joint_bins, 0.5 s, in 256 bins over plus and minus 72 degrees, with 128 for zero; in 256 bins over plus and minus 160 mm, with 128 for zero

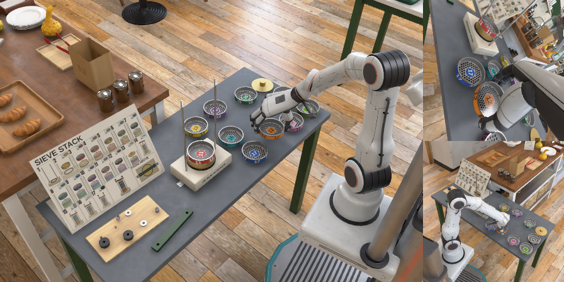R joints 40 6 131 50 44 -135, 481 -197 74, 10 -15 -98, 85 52 1, 98, tips 21 7 177, 34 126 178, 9 127 178, -14 60 80, -31 60 72. Torso joints 428. Base. Camera 7 1006 1303, 38 -59 -72, -84 -54 0

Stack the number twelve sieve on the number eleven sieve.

105 105 130 105 114 195 156 128 128 128 128 128 128 128 128 128 128 129 127 128 128 128 128 128 128 128
